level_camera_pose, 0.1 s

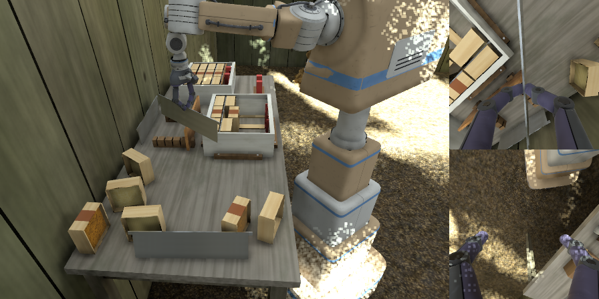R 519 492 1357, 0 100 0, -92 0 -40, 111, tips 0 -64 146, 0 64 146. L -165 488 963, 0 100 0, -69 0 -72, 0, tips 0 7 145, 0 -6 146. Base. Camera 728, -2 58 81, 100 4 0
R630623589500600500408500460111t500500500i500500500 L459622491500600500431500428000t500500500i500500500 B500500500

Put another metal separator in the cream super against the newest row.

L466622497501600500423500436000t500485492i500522488
